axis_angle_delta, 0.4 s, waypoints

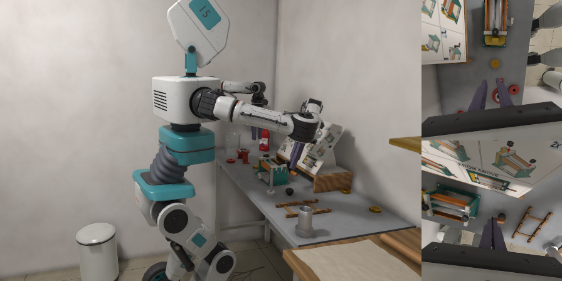R 423 -240 114, -28 9 -96, -10 -99 -7, 3. L 486 111 156, 0 0 -100, -100 4 0, 26. Base. Camera -431 -1195 536, 43 87 -24, 90 -44 -1

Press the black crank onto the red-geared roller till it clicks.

right position: -0.5 3.2 -3.9; rotation: -0.35 0.65 -0.68 9.4; gripper: 0.0
left position: 0.0 0.0 0.1; rotation: -0.99 0.07 0.15 0.1
base: 0.0 0.0 0.0
